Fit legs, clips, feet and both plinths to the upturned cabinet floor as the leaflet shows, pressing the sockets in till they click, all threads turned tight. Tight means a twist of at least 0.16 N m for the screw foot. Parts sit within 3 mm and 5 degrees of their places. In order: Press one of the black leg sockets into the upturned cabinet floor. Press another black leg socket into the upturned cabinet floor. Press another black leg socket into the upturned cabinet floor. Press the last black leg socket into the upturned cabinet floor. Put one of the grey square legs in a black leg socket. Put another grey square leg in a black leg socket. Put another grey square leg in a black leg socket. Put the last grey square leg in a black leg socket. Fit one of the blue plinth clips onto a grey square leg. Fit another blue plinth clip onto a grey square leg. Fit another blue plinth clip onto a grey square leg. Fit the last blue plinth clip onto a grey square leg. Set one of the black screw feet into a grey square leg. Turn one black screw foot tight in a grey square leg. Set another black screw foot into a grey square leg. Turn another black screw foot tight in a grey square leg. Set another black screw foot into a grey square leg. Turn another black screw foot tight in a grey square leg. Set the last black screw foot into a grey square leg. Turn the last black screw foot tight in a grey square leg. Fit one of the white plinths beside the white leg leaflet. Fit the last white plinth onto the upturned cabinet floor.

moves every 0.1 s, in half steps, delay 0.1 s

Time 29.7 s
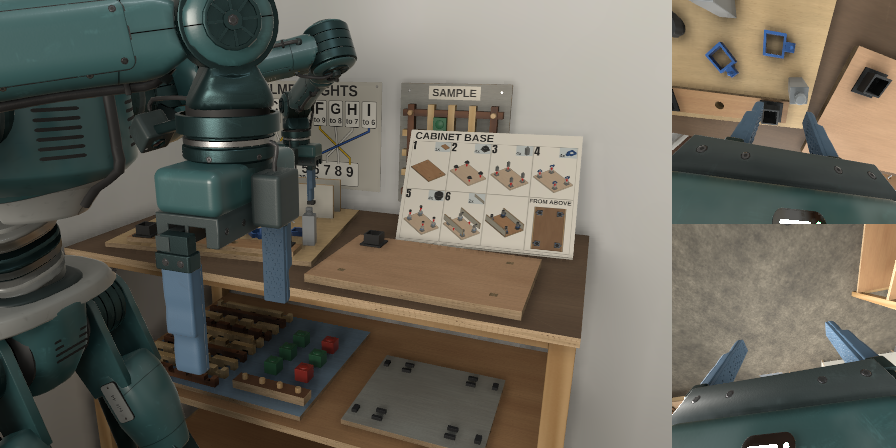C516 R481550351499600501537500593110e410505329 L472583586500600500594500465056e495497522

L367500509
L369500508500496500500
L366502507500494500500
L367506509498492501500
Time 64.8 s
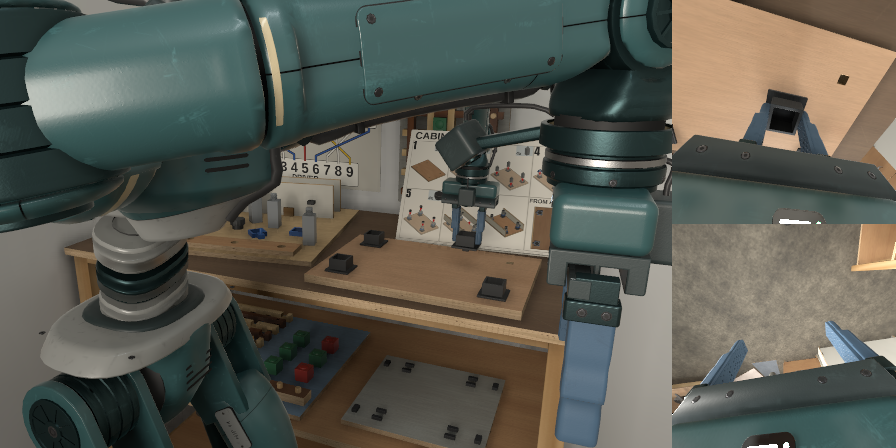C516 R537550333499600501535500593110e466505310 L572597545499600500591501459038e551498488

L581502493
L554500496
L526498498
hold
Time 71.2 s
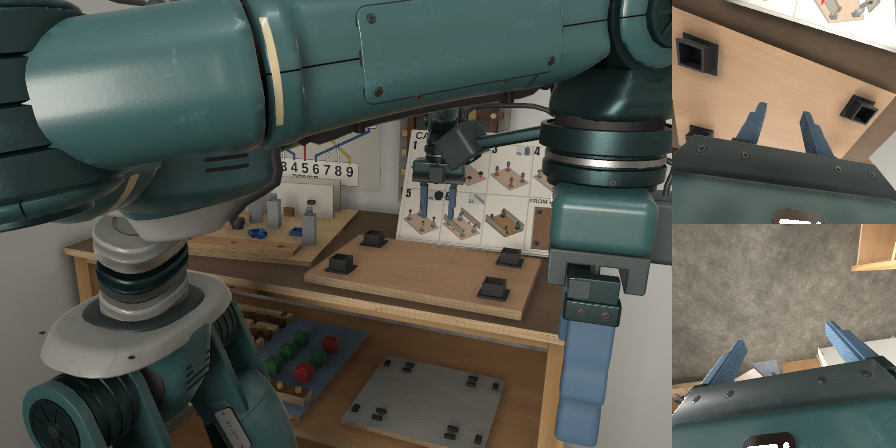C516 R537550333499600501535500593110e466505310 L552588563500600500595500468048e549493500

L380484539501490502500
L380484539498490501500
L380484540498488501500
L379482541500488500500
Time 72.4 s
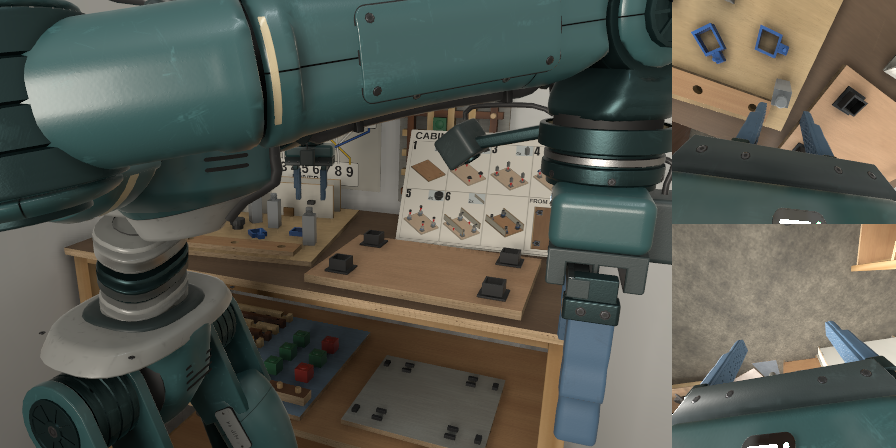C516 R537550333499600501535500593110e466505310 L483584586500600500599500487048e529491539

hold
L501500502500500500500
hold
L500500500
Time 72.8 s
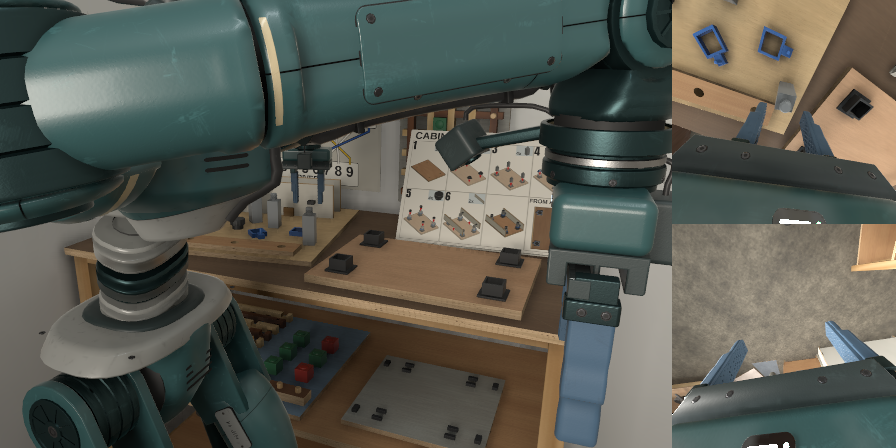C516 R537550333499600501536500593110e466505310 L482586587500600500599500487048e527492541

hold
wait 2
L501518502
L502536503
L502552503
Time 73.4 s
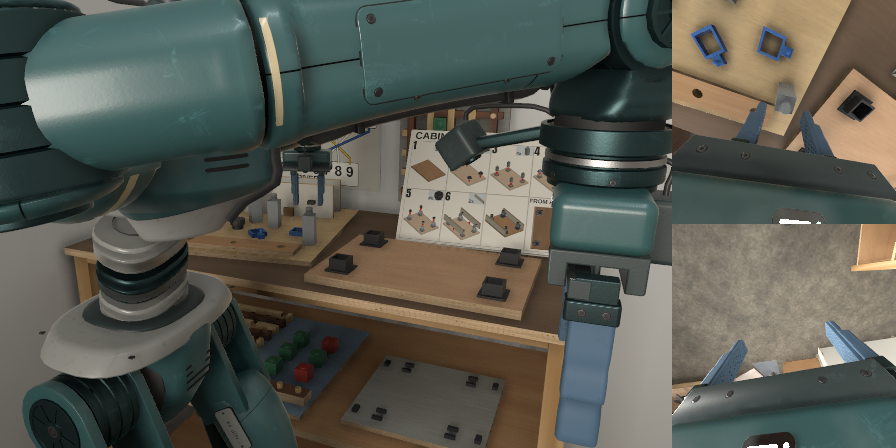C516 R537551333499600501535500593110e466505310 L482588587500600500599500487048e527493541

L501558502
L500548500
L500532500
L500516500
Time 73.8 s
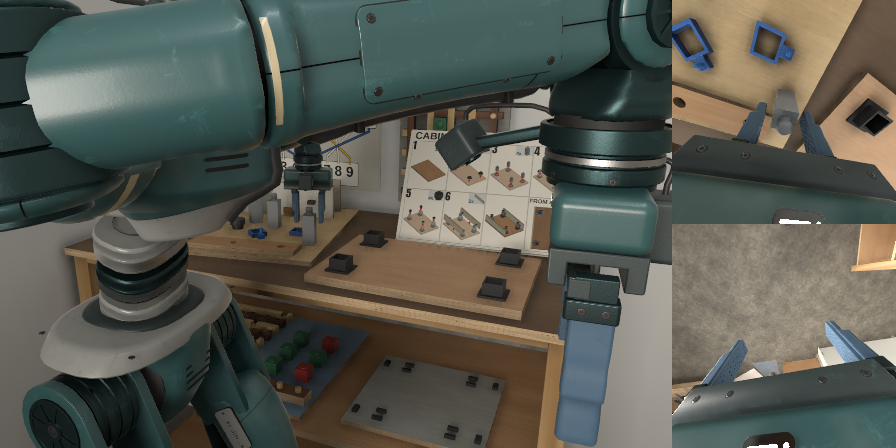C516 R537550333499600501535500593110e466505310 L482599587500600500599500487048e524497546

L500506500
hold
L500500500500500500472
hold
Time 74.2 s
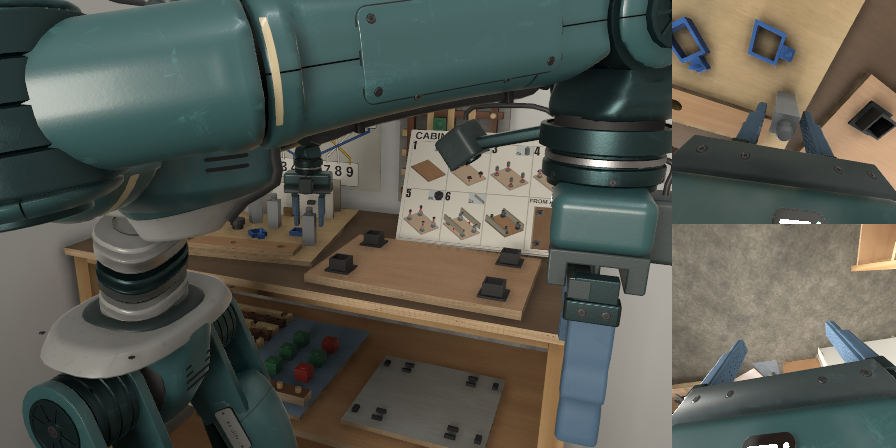C516 R537550333499600501535500593110e466505310 L482600587500600500599500487048e523497546

hold
hold
hold
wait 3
L506474498
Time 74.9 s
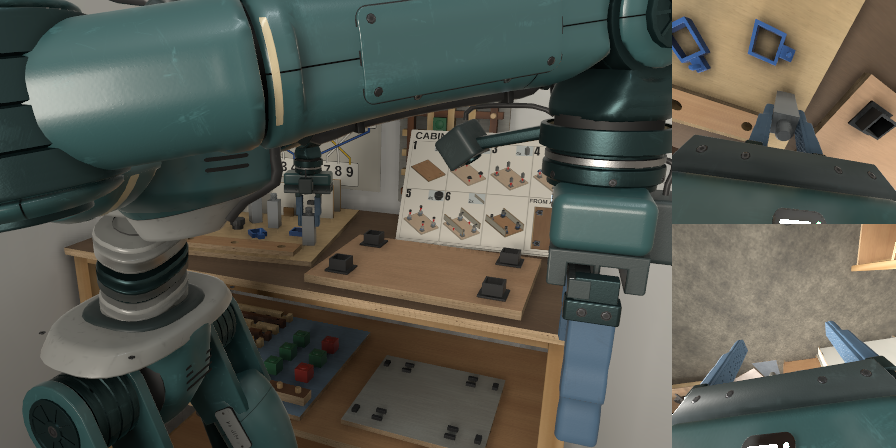C516 R537550333499600501535500593110e466505310 L482600587500600500599500487029e523497546

L520448493
L555438480500504500500
L589446466500508500500
L613464458498510501500
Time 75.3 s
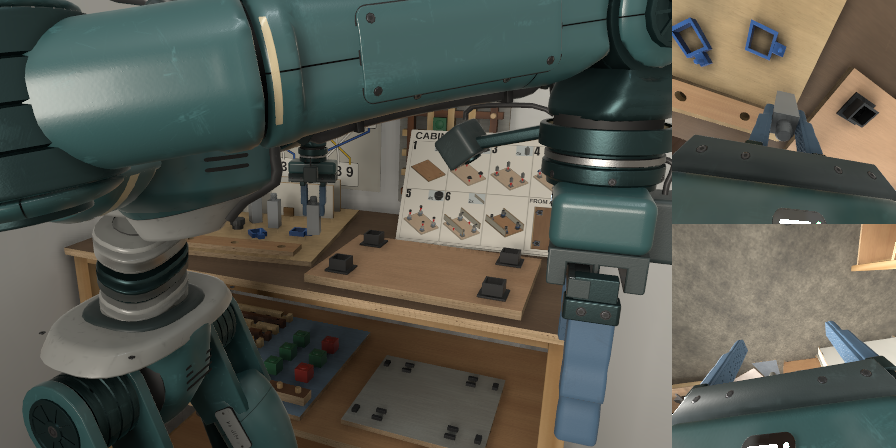C516 R537550333499600500535500593110e466505310 L488591586500600500599500486029e528492540

L620482455498510501500
L625494454500510500500
L625498451499510498500
L626500453499512498500
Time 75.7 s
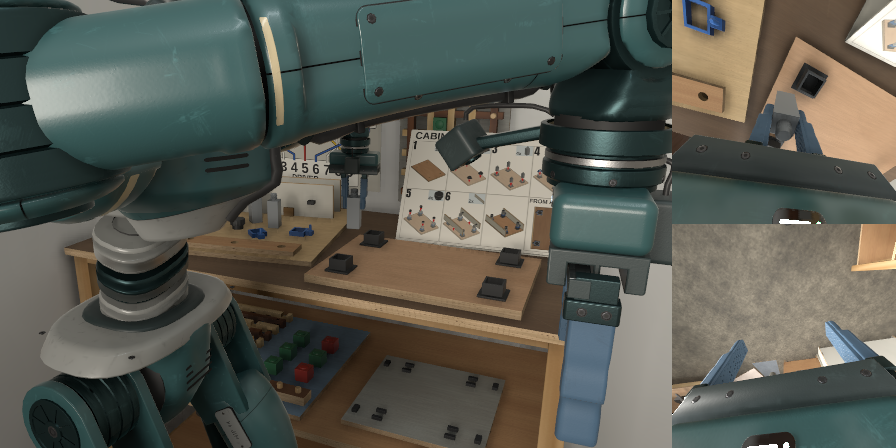C516 R537550333499600500535500593110e466505310 L513586576499600500598501479029e539486522

L626500453499512498500
L626500453500510500500
L626500453500510500500
L626500453500512500500
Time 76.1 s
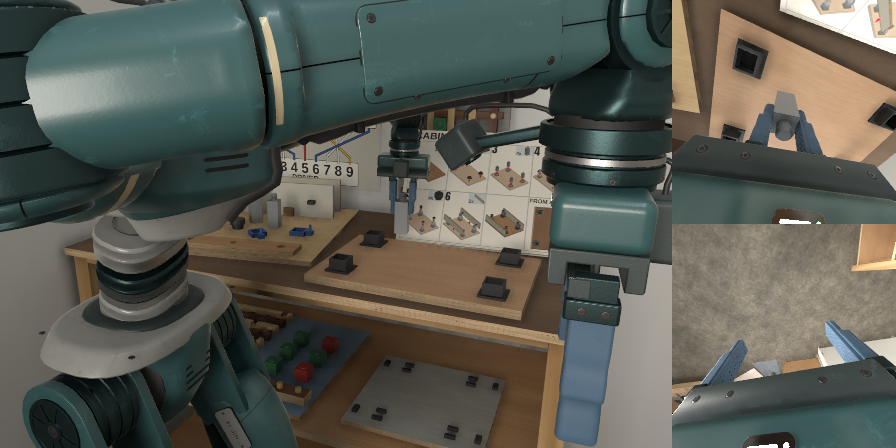C516 R537550333499600500535500593110e466505310 L540586566500600500596500471029e545486506

L625500454499512498500
L626500453499510498500
L626500453499510498500
L620500455502510499500
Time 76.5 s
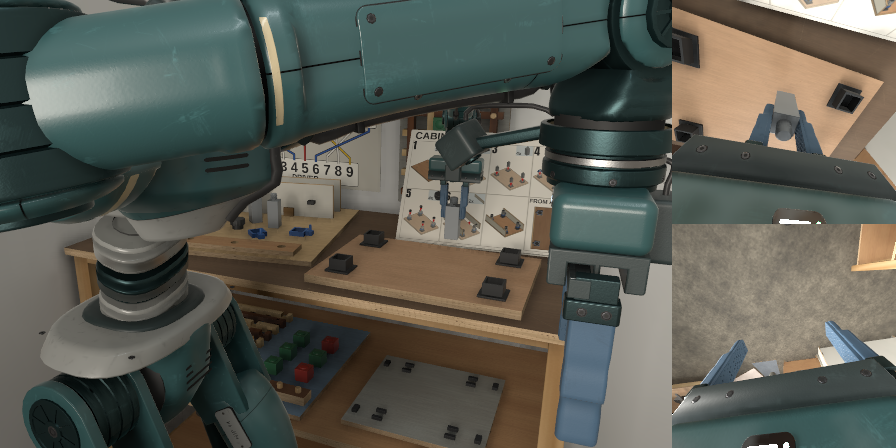C516 R537550333499600500535500593110e466505310 L567586556499600500593500463029e549492495

L608500459502508499500
L581500469
L553500481
L524500492499500498500
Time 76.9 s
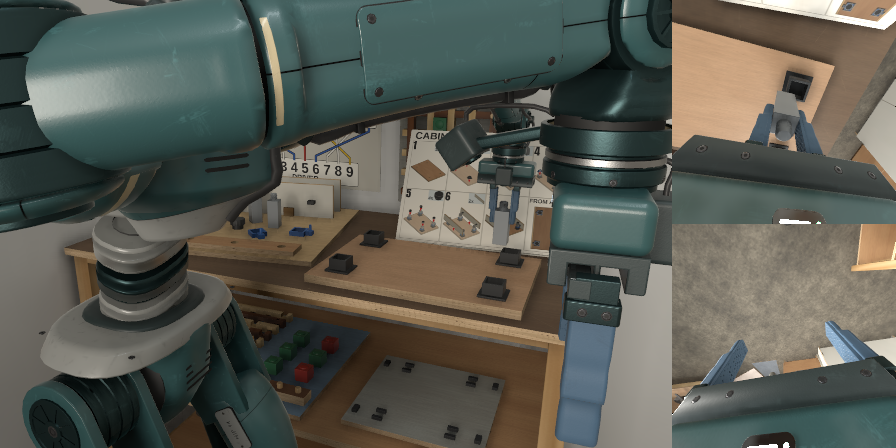C516 R537551333499600501535500593110e466505310 L589587547499600500591501458029e552500490

hold
L500500500
hold
hold
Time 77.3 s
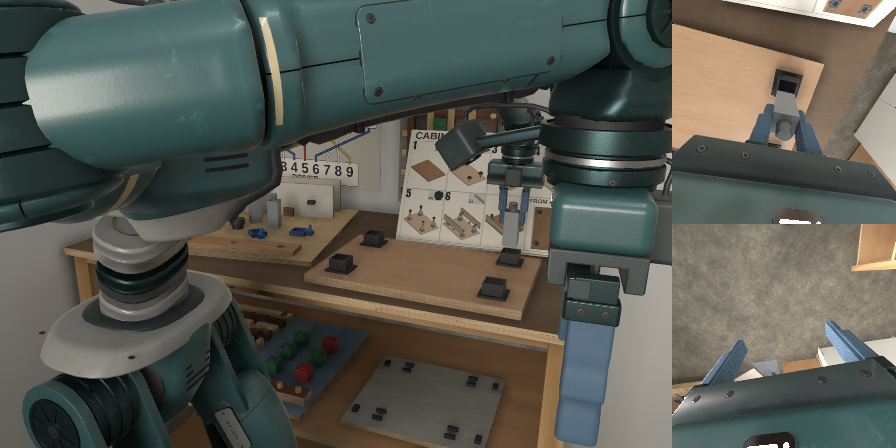C516 R537550333499600501535500593110e466505310 L592587546500600500591500458029e552501491

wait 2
L504504509
L507510517500502500500
L509516516
L507518510
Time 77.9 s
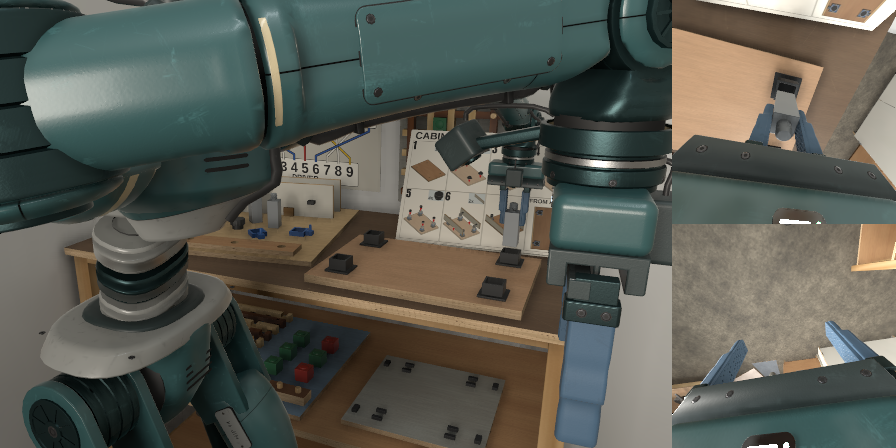C516 R537550333499600501535500593110e466505310 L593588547500600500591500458029e552503493

L504516505
L501514502
L500512500
L500512500
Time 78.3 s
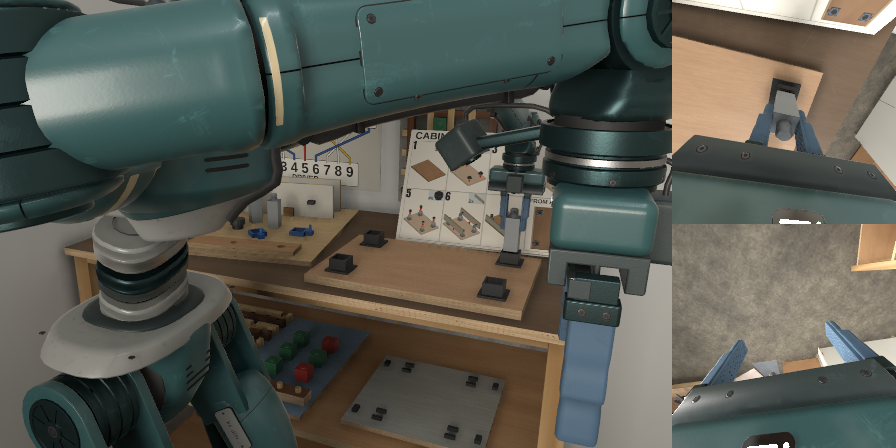C516 R537550333499600501535500593110e466505310 L594591549500600500590500457029e552506495

L500508500
hold
hold
L500510500
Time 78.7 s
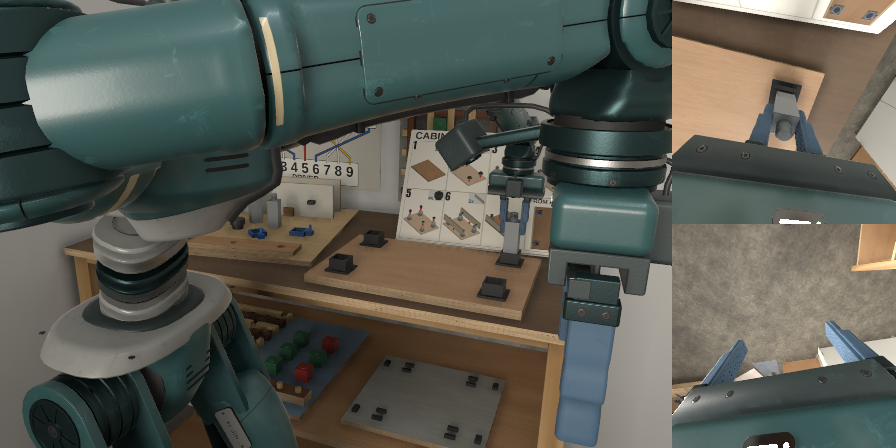C516 R537550333499600501535500593110e466505310 L594593549500600500590500457029e552507495

L500522500
L501526502
L501522502
L500512500
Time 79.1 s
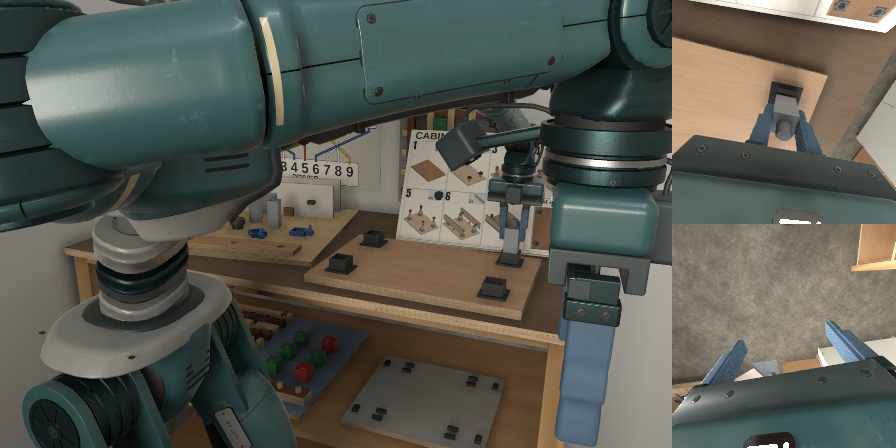C516 R537550333499600501535500593110e466505310 L594597549500600500590500457029e552509496

hold
hold
L500506500500502500515
L500502500
hold
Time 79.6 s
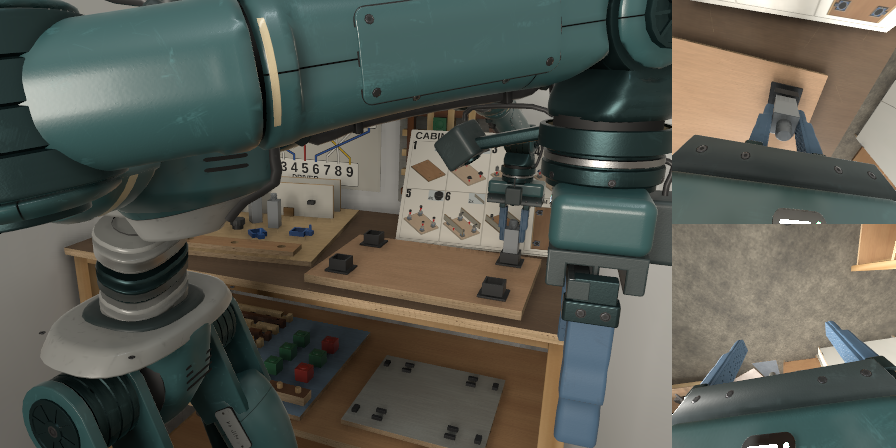C516 R537551333499600501535500593110e466505310 L594597549500600500590500457030e552510496

L500498500
hold
hold
hold
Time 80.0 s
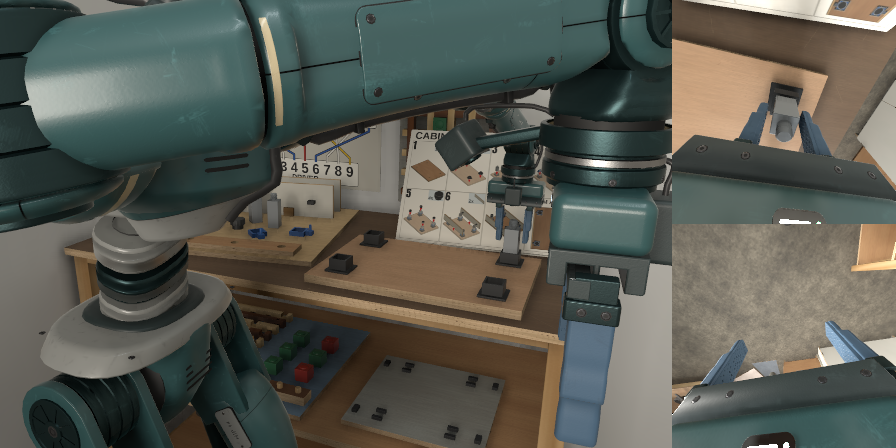C516 R537550333499600501536500593110e466505310 L594597549500600500590500457044e552510496

hold
hold
hold
L502500499
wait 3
L500476500
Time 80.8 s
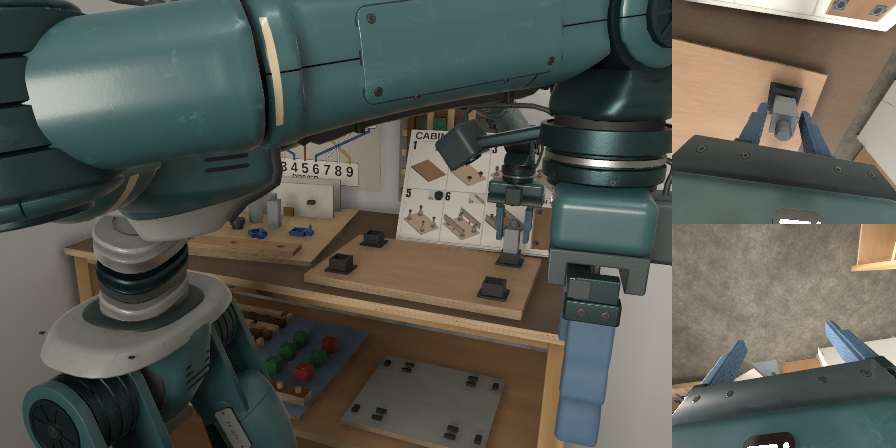C516 R537550333499600501535500593110e466505310 L594597549500600500590500457044e552510496

L500446500
L499414498
L492400503500498500504
L465410520500496500500e486432495
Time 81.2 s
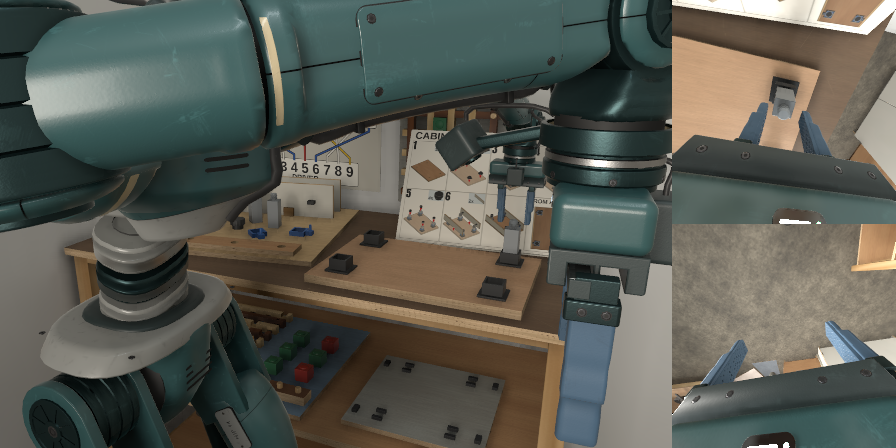C516 R537550333499600501536500593110e466505310 L594584549500600500590500457044e552503494

L432436539501494502500e485438506
L407476555501490502500
L396506561500488500500
L394522562498488501500
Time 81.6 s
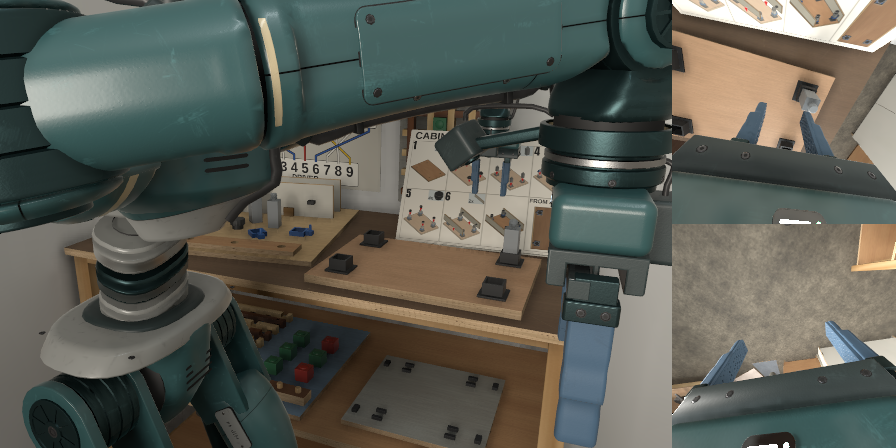C516 R537551333499600501535500593110e466505310 L579574558500600500593500462048e549491494

L394528562500488500500
L396530561500488500500
L393530560501488502500
L394530562501488502500
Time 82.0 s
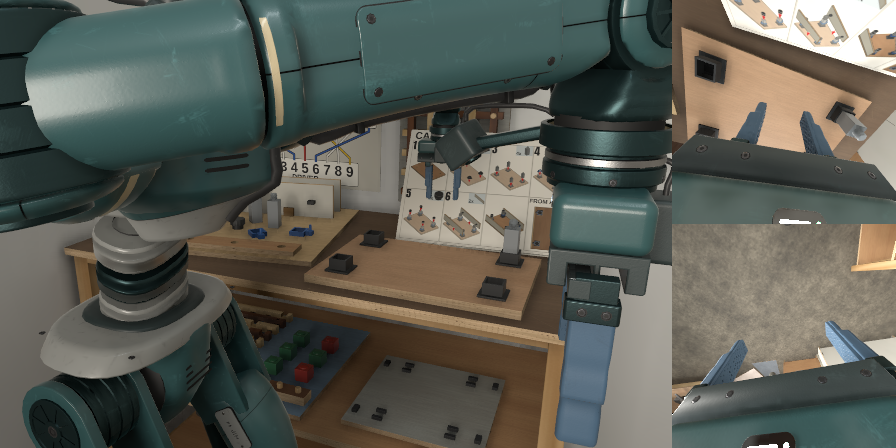C516 R537550333499600501535500593110e466505310 L556579571500600500596500470048e547488504

L393530560500488500500
L397528559500488500500
L407526552500490500500
L427522543501492502500
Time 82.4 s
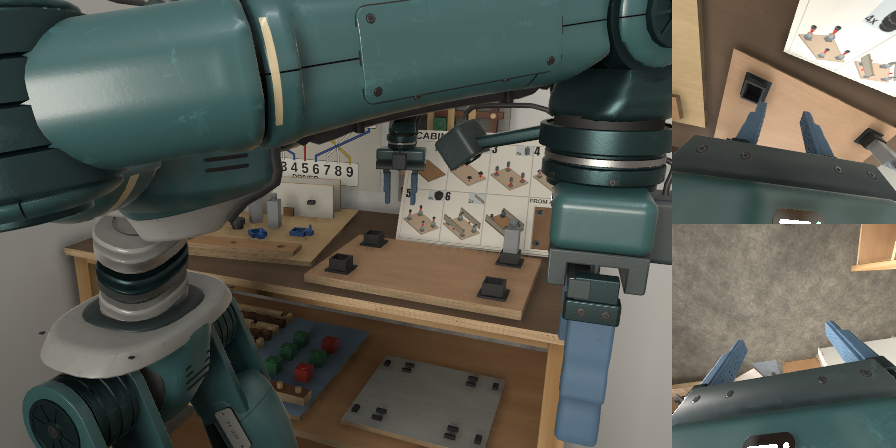C516 R537550333499600501535500593110e466505310 L534586584500600500598500479048e542490519

L451514528
L475506516
hold
hold
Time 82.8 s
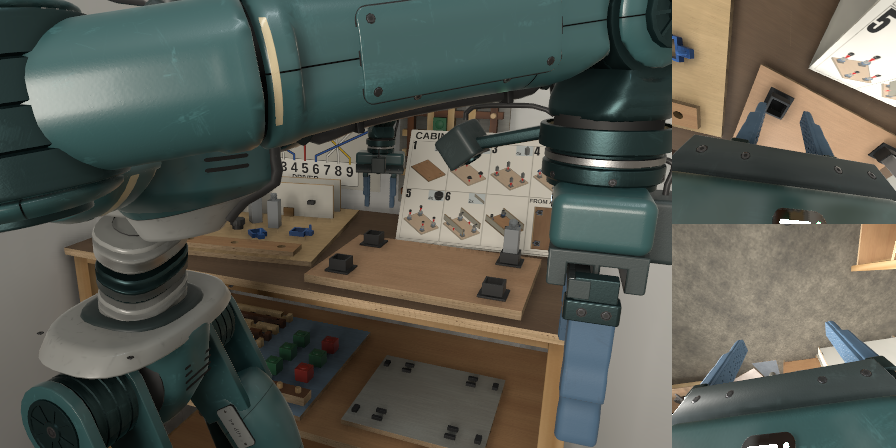C516 R537550333499600501536500593110e466505310 L525588589500600500598500481048e538492527

hold
B496500500
B486501500
B471502500
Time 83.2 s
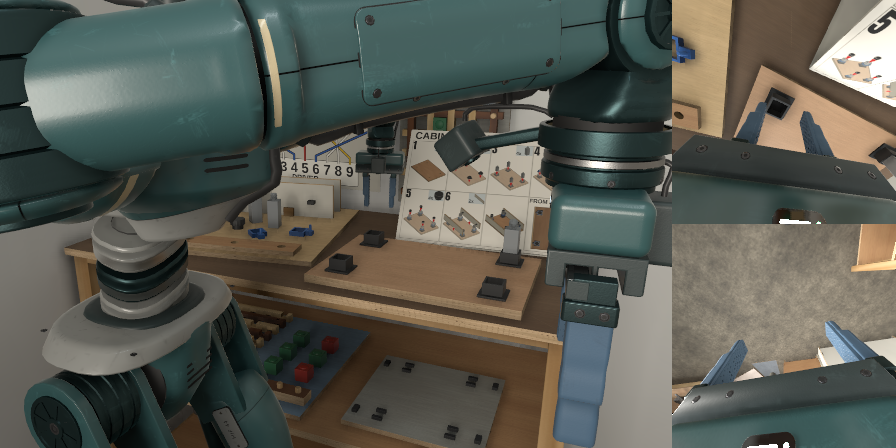C516 R536551333499600501535500593110e465505311 L524588589500600500598501481048e538492527

B456503500
B446503500
B442503500
B442503500
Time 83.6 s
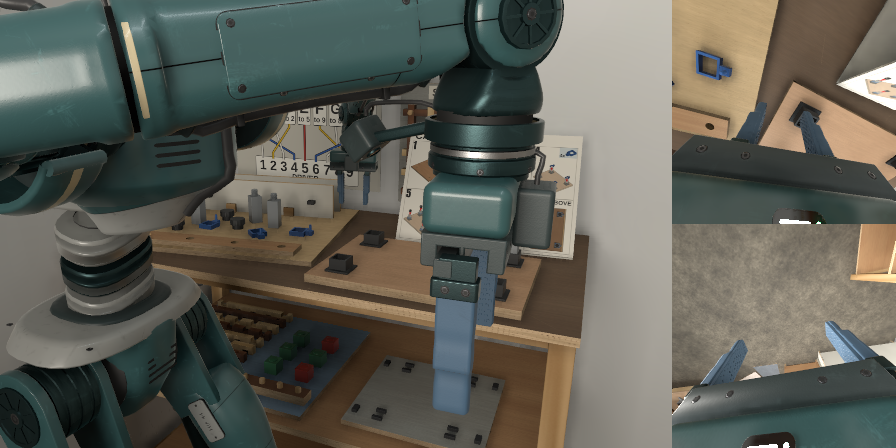C516 R518550341499600501535500594110e450505318 L506588597500600500598500481048e523492534

B448503500
B459503500
B473502500
B488501500
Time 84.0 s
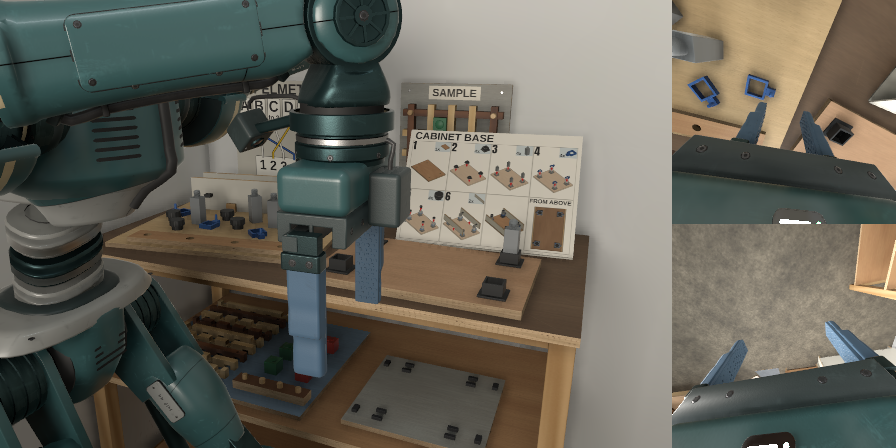C516 R499550350500600500535500593110e430505327 L487588606500600500598500481048e502492544

hold
hold
hold
hold
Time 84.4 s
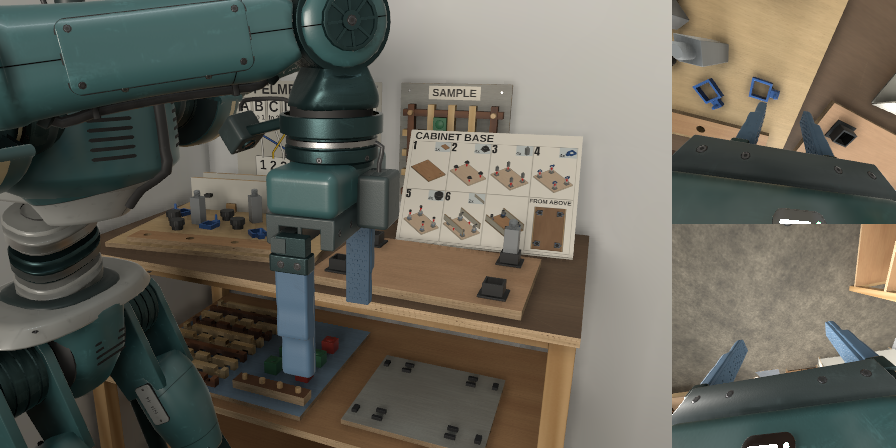C516 R498551350499600501536500593110e427505328 L487588606500600500598500481048e500492545

hold
hold
L494484505
L481468511
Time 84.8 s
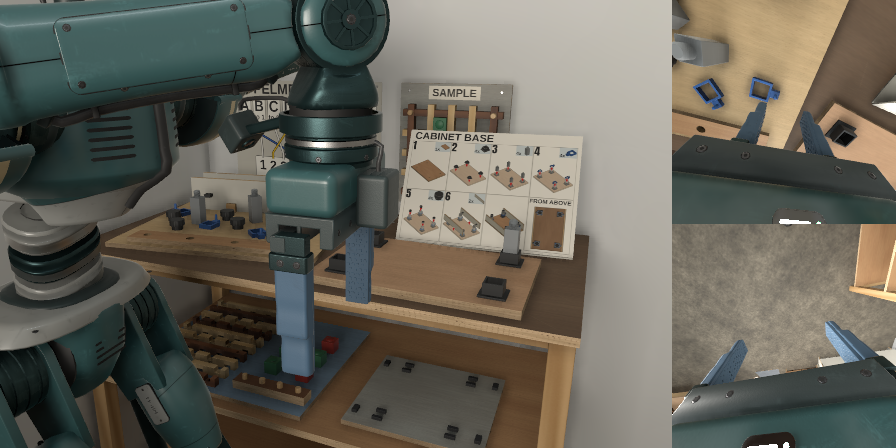C516 R498551350499600501535500593110e427505328 L486588606500600500598500481048e500492545

L456464524
L432474539
L416488551
L413500553
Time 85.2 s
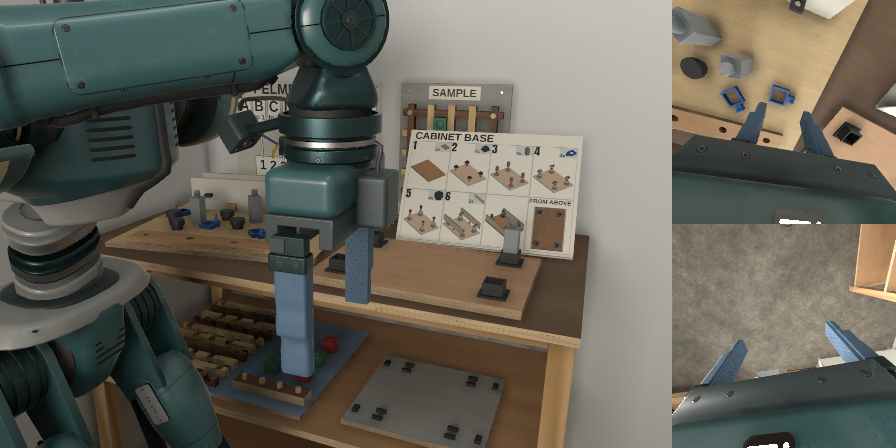C516 R498551350499600501535500593110e427505328 L475582613500600500598500481048e497490548

L419508549500502500500
L430512540
L451516528
L473518517
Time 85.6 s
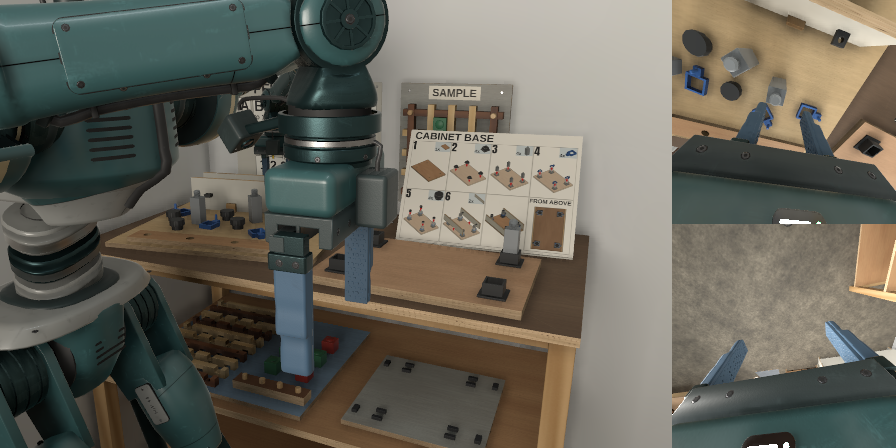C516 R498550351499600501535500593110e427505328 L459583622500600500598500480048e488495560

L490512507
hold
hold
hold
hold
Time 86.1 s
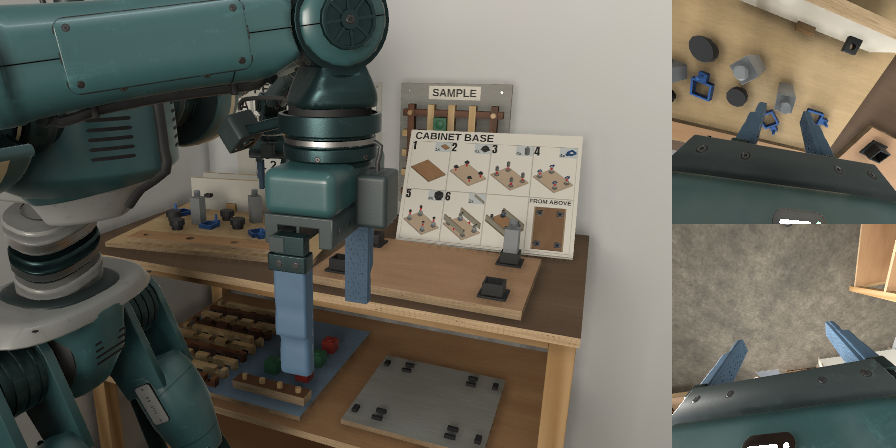C516 R498550351499600501536500593110e427505328 L457586624500600500598500480048e486497563

L500516500
L501536502
L501552502
L498558501
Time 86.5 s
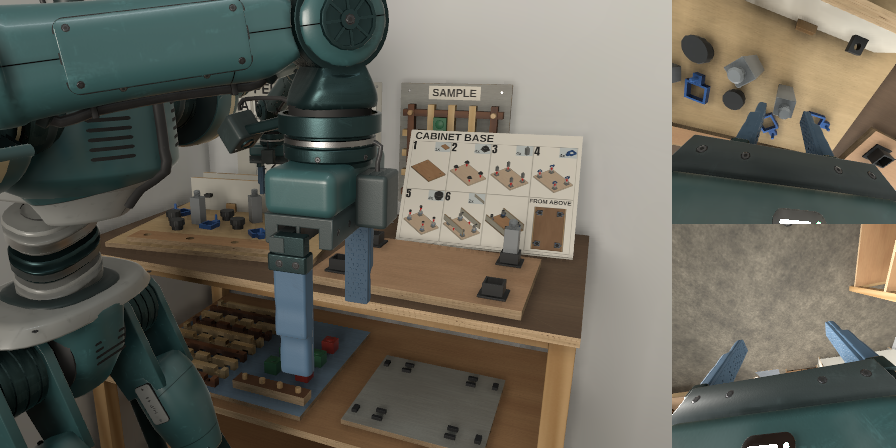C516 R498550351499600501535500593110e427505328 L457591624500600500598500480048e485498564

L500548500
L500534500
L500516500
hold
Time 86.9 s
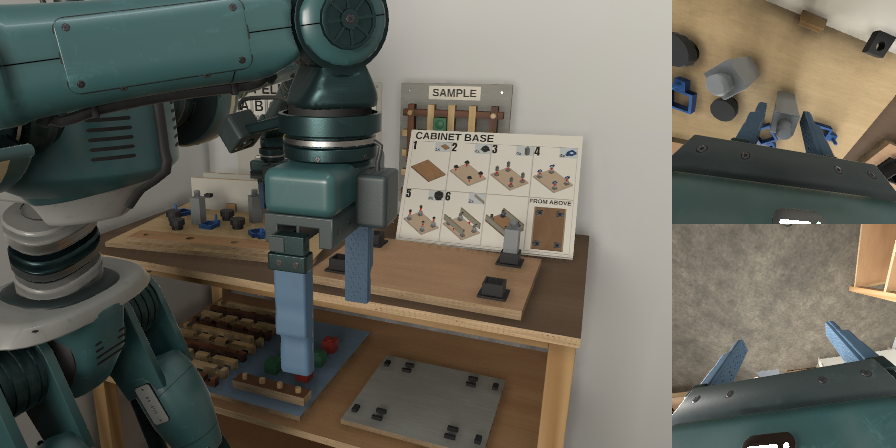C516 R498550351499600501535500593110e427505328 L457600624500600500598500481048e482502567

hold
L500500500500500500472
hold
hold
hold
